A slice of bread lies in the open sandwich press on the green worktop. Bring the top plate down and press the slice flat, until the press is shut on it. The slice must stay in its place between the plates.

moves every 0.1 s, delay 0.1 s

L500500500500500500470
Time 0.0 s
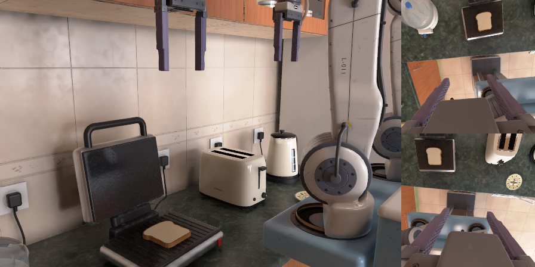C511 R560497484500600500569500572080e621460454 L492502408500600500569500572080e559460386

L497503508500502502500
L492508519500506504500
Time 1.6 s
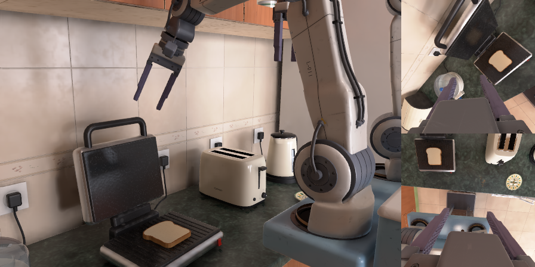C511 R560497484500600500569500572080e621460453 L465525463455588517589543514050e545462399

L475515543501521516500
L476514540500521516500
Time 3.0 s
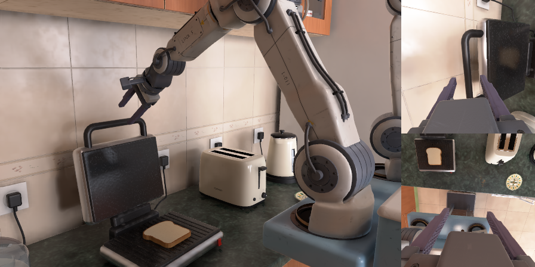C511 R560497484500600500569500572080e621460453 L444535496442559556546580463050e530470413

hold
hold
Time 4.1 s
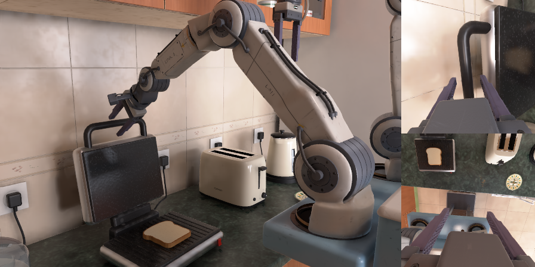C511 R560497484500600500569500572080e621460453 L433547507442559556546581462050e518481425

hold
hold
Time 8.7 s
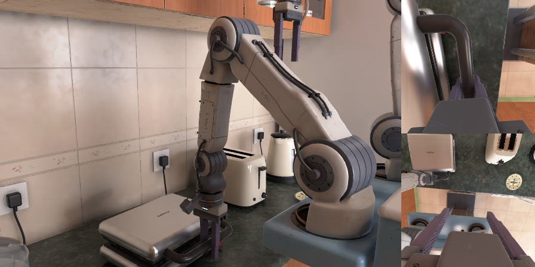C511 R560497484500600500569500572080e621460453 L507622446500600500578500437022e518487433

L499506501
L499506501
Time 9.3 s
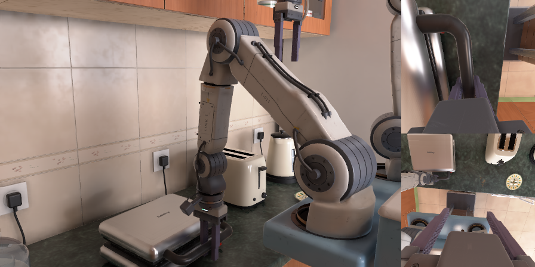C511 R560497484500600500569500572080e621460453 L507622446500600500578500437022e518487433

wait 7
L499498501500500500532
L499494501
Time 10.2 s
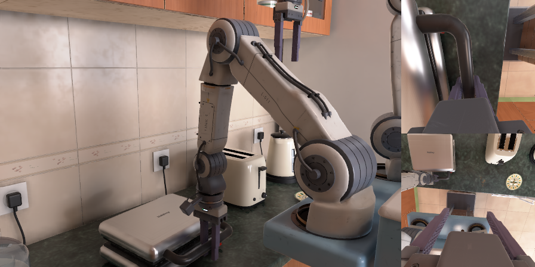C511 R560497484500600500569500572080e621460453 L507622446500600500578500437022e518488433

L499481501
L500465500
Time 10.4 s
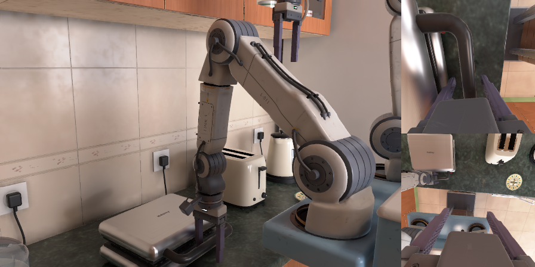C511 R560497484500600500569500572080e621460454 L506622447500600500578500437054e518488433

L500450500
L500440499
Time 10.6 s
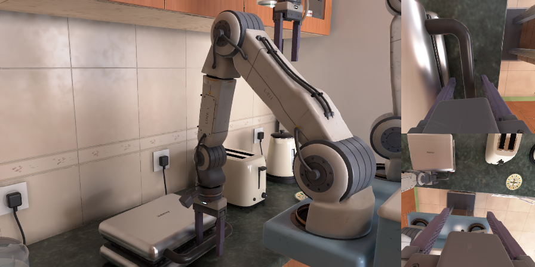C511 R560497484500600500569500572080e621460454 L506616447500600500578500437054e520484431

L500434499
L500433500
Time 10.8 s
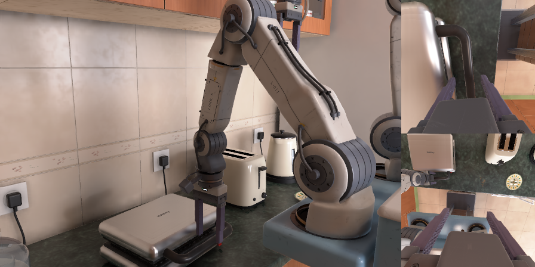C511 R560497484500600500569500572080e621460454 L506606447500600500578500437054e525478425

L500440500
L501450500
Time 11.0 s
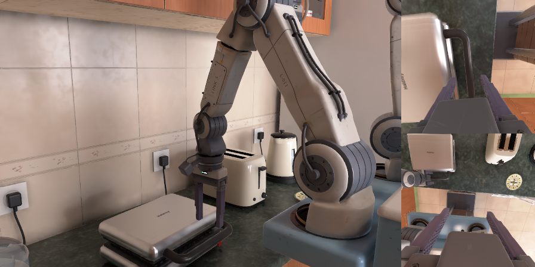C511 R560497484500600500569500572080e621460454 L506596447500600501578501437054e530471418

L501468499
hold
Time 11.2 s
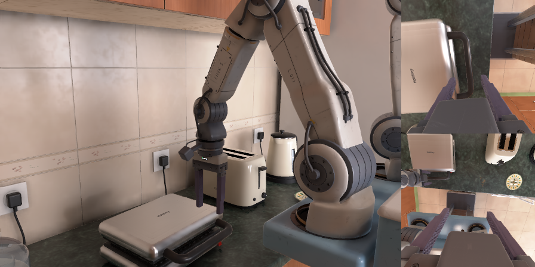C511 R560497484500600500569500572080e621460454 L506588447500600500578500437054e535467412

L500494500
hold
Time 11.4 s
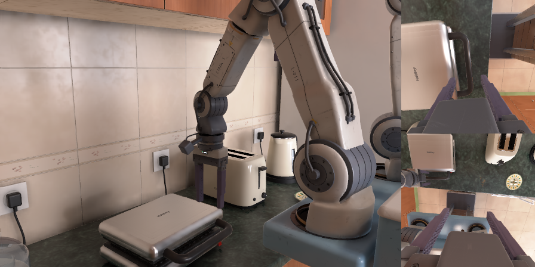C511 R560497484500600500569500572080e621460453 L507585446500600500578500437054e537466410

hold
hold
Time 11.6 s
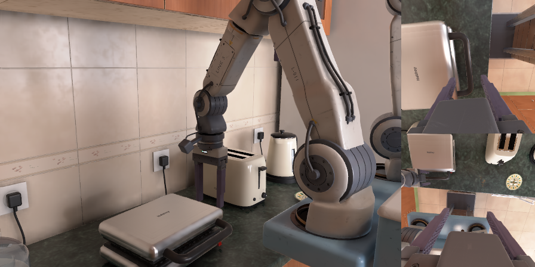C511 R560497484500600500569500572080e621460454 L506585447500600500578500437054e538466410

hold
hold
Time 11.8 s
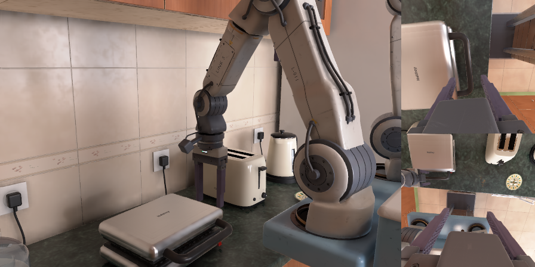C511 R560497484500600500569500572080e621460453 L506585447500600500578500437054e538466410

hold
hold
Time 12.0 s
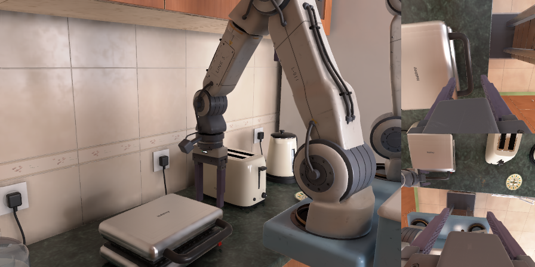C511 R560497484500600500569500572080e621460453 L506585447500600500578500437054e538466410

hold
hold
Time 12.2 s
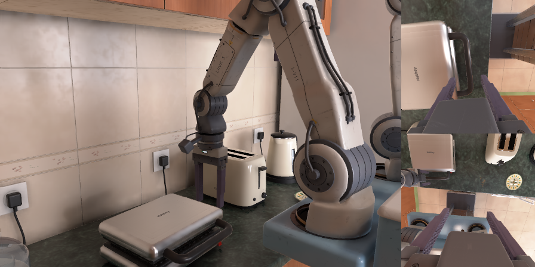C511 R560497484500600500569500572080e621460453 L506585447500600500578500437054e538466410

done
